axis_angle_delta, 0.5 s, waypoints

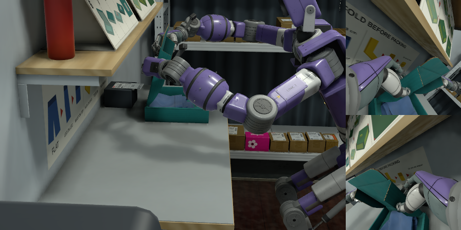R 642 -161 205, -4 88 -46, 99 11 11, 29, tips 16 24 124, 21 68 125, 4 69 125, -12 68 122. L 642 94 206, -12 -94 -32, -98 17 -11, 29, tips 16 -25 125, 21 -68 126, 4 -69 125, -12 -69 122. Base. Camera 468 1906 655, 6 -94 -33, -100 -7 1

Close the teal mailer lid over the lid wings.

right position: -2.6 0.0 -1.4; rotation: 0.00 -1.00 0.00 6.8; gripper: 2.9; thumb: 0.2 0.0 0.0; index: 0.0 0.2 0.0; middle: 0.0 0.0 0.0; ring: 0.0 0.2 0.0
left position: -2.4 -0.1 -1.5; rotation: 0.03 -1.00 0.00 6.8; gripper: 3.1; thumb: 0.0 0.1 -0.1; index: 0.0 -0.2 0.0; middle: 0.0 -0.1 0.0; ring: 0.0 -0.1 0.0
base: 0.0 0.0 0.0
